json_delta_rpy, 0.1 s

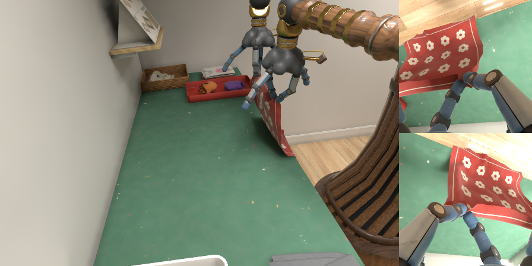R 593 -127 250, 6 13 -99, 41 90 14, 0, tips 0 -11 179, 141 0 160, 0 8 176, -140 0 160. L 584 108 244, 6 -12 -99, -46 88 -14, 0, tips 0 8 177, 139 0 161, 1 -12 179, -140 0 160. Base. Camera 867 926 644, 0 -85 -52, -99 7 -10

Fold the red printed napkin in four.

{"right": {"position": {"x": 5.4, "y": 0.7, "z": -5.1}}, "left": {"position": {"x": 5.1, "y": -0.2, "z": -4.5}}}
